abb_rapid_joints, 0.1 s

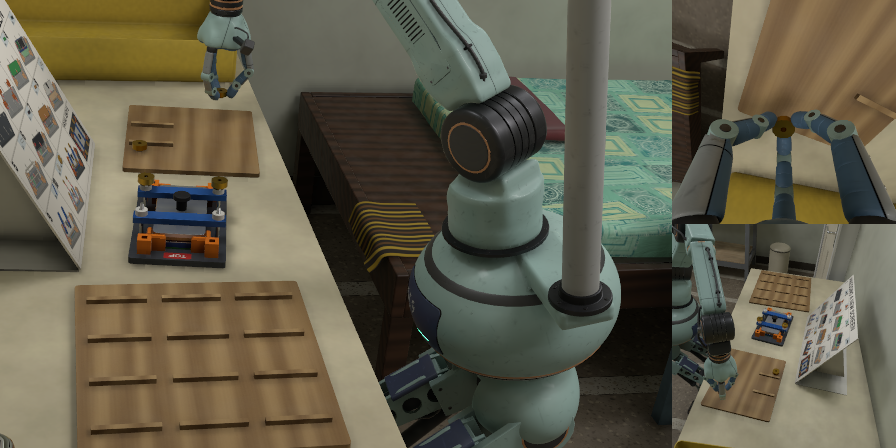R joints 58 35 79 11 60 -52, 296 -490 63, 0 -1 -100, 98 -20 0, 20, tips 0 -18 147, 15 9 147, -16 9 147. Torso joints 152. Base. Camera 607 1414 837, -25 -85 -47, -97 23 11
MoveAbsJ [58.1,34.7,79.4,10.9,59.9,-51.6], vmax, fine, tool0;
g_MoveTo 19.7;
Set_thumb [0.0,-17.5,146.7];
Set_index [15.3,8.8,146.7];
Set_middle [-15.9,9.3,146.9];
Set_torso [151.5];
Set_base [0.0,0.0,0.0];

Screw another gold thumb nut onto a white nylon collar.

MoveAbsJ [54.9,30.0,84.9,10.8,58.6,-63.2], vmax, fine, tool0;
g_MoveTo 4.8;
Set_thumb [0.0,-8.6,143.0];
Set_index [3.7,2.3,141.0];
Set_middle [-4.2,2.6,141.3];
